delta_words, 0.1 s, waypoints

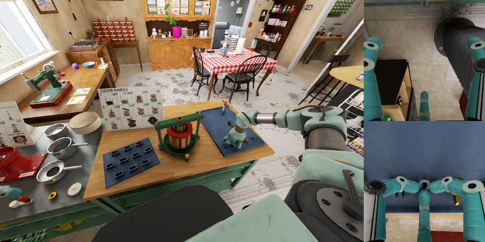R 343 659 482, 0 100 1, 98 0 -20, 12, tips 0 -18 132, 15 9 132, -5 3 131. L -435 308 33, 0 100 0, 74 0 67, 142, tips 0 82 147, 71 -41 147, -71 -41 147. Base. Head -22 43. Camera 672, 1 68 73, 100 -1 0

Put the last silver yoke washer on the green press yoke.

R left 43 up 60 near 3 ccw 6 close 8t500505499i496497498m502499499 L right 0 tipaway 0 B500501500 E503501
